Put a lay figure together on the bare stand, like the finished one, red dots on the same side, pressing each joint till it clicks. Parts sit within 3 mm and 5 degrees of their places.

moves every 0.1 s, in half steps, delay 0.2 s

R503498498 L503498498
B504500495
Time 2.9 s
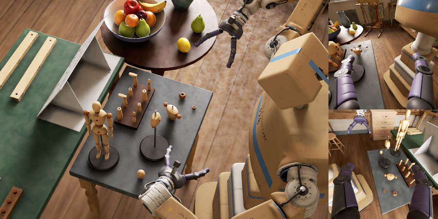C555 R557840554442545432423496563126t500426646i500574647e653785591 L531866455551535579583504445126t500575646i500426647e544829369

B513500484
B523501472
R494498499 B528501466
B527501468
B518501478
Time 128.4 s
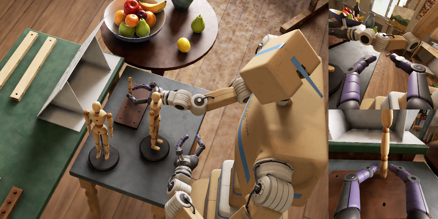C555 R478915563410527535537500593017t500483646i500516647e595888549 L538892493523508597589459482030t500523646i500477647e552876379

Rt500504499i500492497
Rt500513493i500478489
Rt500522488i500467480
Rt500524487i500466479
Ri500466479
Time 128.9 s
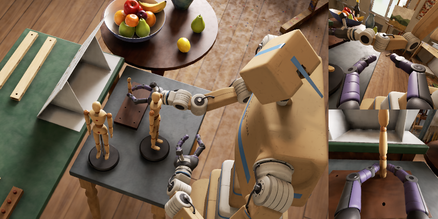C555 R478915563410527535537500593011t500485645i500513646e595888549 L538892493523508597589459482030t500523646i500477647e552876379

hold
hold
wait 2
R501498502
R500498503
hold
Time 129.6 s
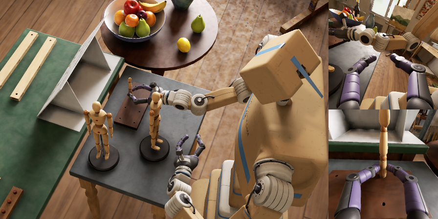C555 R478915564410527535537500593010t500486645i500512646e595888549 L538892493523508597589459482030t500523646i500477647e552876379

hold
hold
R503478500503498500500e500498513 L491508523502492509500
R504460499508494501500e506498523 L477520547501484517500
R511452494523484499500 L473522553499482521500
R521452488537476498500 L474520550499480524500
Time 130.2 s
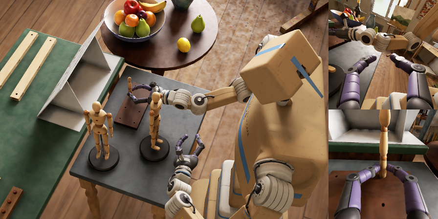C555 R478912564410527535536499593009t500486645i500512646e596888551 L537894497519508598592463485030t500523646i500477647e553877382

R533450481548472499500 L477518545498482520500
R539446475555470501500 L482516538497486515500e501506530
R543444470562468503500 L491508520498492510500
R545442466569468505500 L497502505
R547440459574468509500 L502498499500498500500
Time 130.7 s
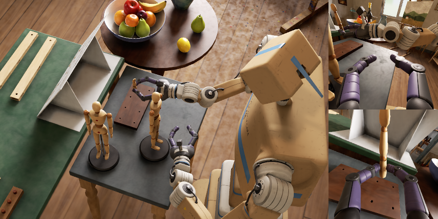C555 R485899559404516521513459590009t500486645i500512646e606885566 L530899509504511599598479499030t500523646i500477647e554880391

R547442456579470511500
R546444455581472514500e519472552
R542446453581474517500e512472547
R539450453582478521500e509474536
R536454452580480525500
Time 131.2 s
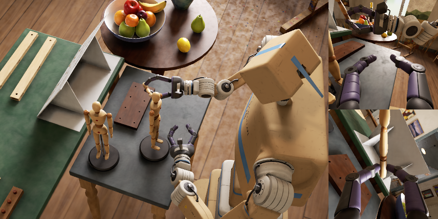C555 R498884547400501499499409541009t500486645i500512646e614878580 L530899509502511599598479500030t500523646i500477647e554880391

R533458449581482527500
R529462450578486529500
R526464450578488532500
R522468448576488533500
R519472448575490534500
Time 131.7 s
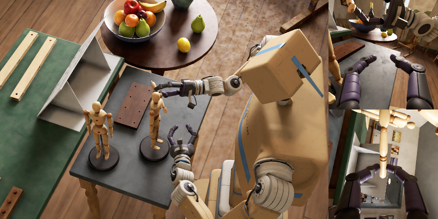C555 R506872534403486478521407469009t500486645i500512646e615873586 L530899509502511599598479500030t500523646i500477647e554880391

R515476452570492535500
R509480454563492536500
R504486458556494534500
R500490462552494532500
R496492467545496530500
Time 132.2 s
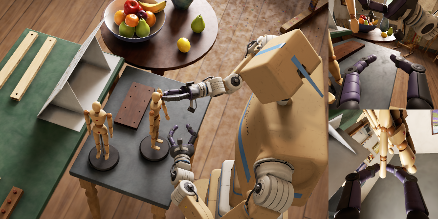C555 R510866520412477458548456424009t500486645i500512646e610871588 L530899509502511599598479500030t500523646i500477647e554880391

R491494474540496527500
R488496479533496522500
R493496488517498512500
hold
hold
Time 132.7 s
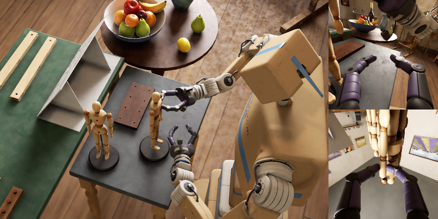C555 R508865513420474446556498417009t500486645i500512646e604871588 L530899509502511599598479500030t500523646i500477647e554880391

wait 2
R503496497
R502492496500502500500
R502488496
R502488496
R502488499
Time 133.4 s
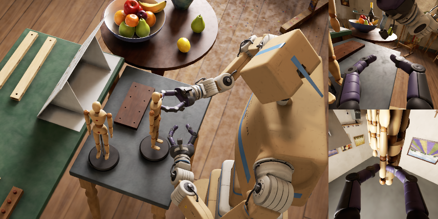C555 R508864512419474447555499417009t500486645i500512646e604871588 L530899509502511599598479500030t500523646i500477647e554880391

R502488499
R503488497
R503488497
R502488499
R502486499e491496505
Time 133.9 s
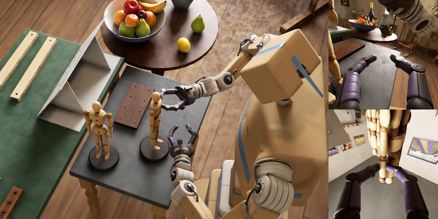C555 R508862512419474447555499417009t500486645i500512646e604870589 L530899509502511599598479500030t500523646i500477647e554880391

Re491496505
hold
hold
R502490496
hold
R502492499t500512495i500482492 L500496487
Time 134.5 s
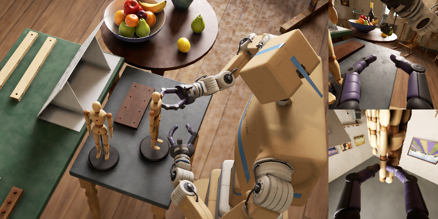C555 R508861512419475447555498417009t500486645i500512646e603870590 L530899509502511599598479500030t500523646i500477647e554880391

R502496499t500499500i500499500 L500494469
R502498499t500498500i500502500 L503492453
Rt500496500i500504500 L506490444503498500500
Rt500494500i500508500 L503488441501496502500t500509500i500491500
Rt500492500i500508500 L503492441
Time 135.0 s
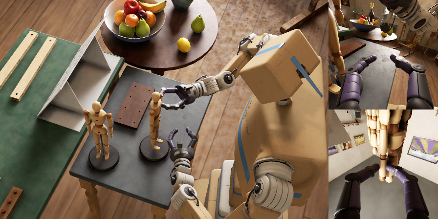C555 R508860513419474447555499417014t500483645i500514646e603870590 L530898502502512599598479500030t500523646i500477647e556879383

R510502502t500496500 L503494456501498502500
R527502514 L504496479
R540504524t500501501 L503496497500500500500
R548510530498500501500 Li500499500
R552514532t500491500i500509500
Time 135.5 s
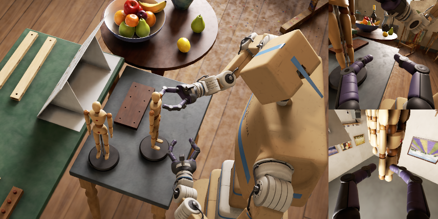C555 R512861515419474447555499417029t500477645i500523646e607867592 L530897491500511599598480503047t500532646i500469647e559878374

R551514531498502501500t500490500
R536510522
R518504509
R504500502
hold
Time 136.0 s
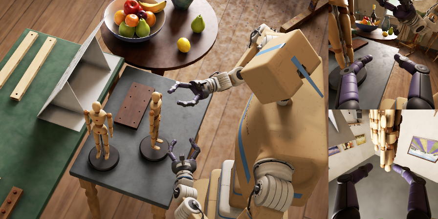C555 R523865522419473448554498416046t500468646i500531646e615862597 L530897492500512599598480503048t500532646i500468647e559878375

hold
hold
hold
hold
hold
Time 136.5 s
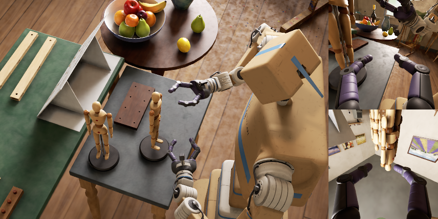C555 R523865522419473448554498416047t500467646i500531646e615862597 L530897492500511599598480503048t500532646i500468647e559878375

hold
hold
hold
hold
hold
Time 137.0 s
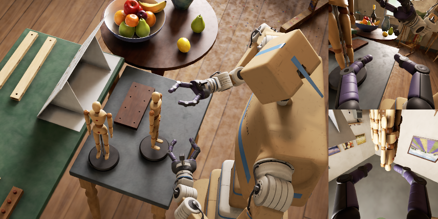C555 R523865522419473448554498416047t500467646i500531646e615862597 L530897492500512599598480503048t500532646i500468647e559878375

done
